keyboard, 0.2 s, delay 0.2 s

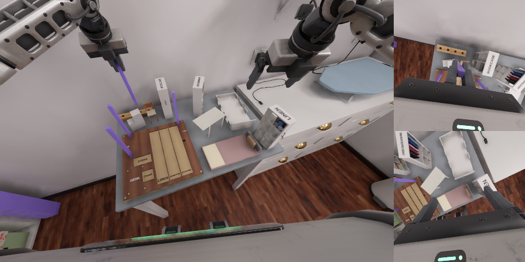R 214 224 343, -3 94 34, 100 0 9, 110. L -286 246 479, -12 93 35, 94 0 33, 11. Base. Head -5 53. Camera 541, 0 80 60, 100 0 0

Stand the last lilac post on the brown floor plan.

L> d39 f15 s22 x11
